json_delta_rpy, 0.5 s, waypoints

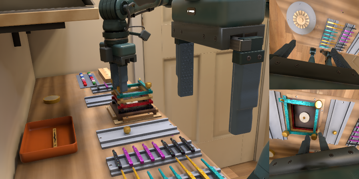R 550 -220 98, 0 0 -100, -34 94 0, 27. L 533 207 201, 0 0 -100, 0 -100 0, 110. Base. Camera 695 470 322, -25 -91 -32, -96 28 -6

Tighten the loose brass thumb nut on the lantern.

{"right": {"position": {"x": 0.5, "y": -0.3, "z": 0.3}, "rotation": {"roll": 0.1, "pitch": -0.1, "yaw": -12.5}, "grip": 0.08}, "left": {"position": {"x": 0.0, "y": -0.1, "z": 0.2}}, "base": {"forward": -0.1, "left": -0.3, "turn_left": 0.0}}
